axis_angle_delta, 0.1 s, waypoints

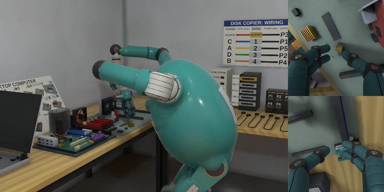R 440 -427 157, -1 0 -100, 86 -51 -1, 24, tips 0 -21 146, 12 20 146, -12 20 147. L 313 -184 42, -19 10 -98, 64 -74 -20, 23, tips 0 20 145, 12 -19 147, -12 -19 147. Base. Camera -87 1540 500, 17 -97 -19, -98 -18 -1

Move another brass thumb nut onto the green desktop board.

right position: 3.8 -4.4 -1.8; rotation: 0.01 0.01 1.00 23.7; gripper: 2.4; thumb: 0.0 0.0 0.0; index: 0.0 0.0 0.0; middle: 0.0 0.0 0.0
left position: 0.0 0.0 0.0; rotation: -0.11 -0.11 -0.99 0.5; gripper: 2.3; thumb: 0.0 0.0 0.0; index: 0.0 0.0 0.0; middle: 0.0 0.0 0.0
base: 0.0 0.0 0.0
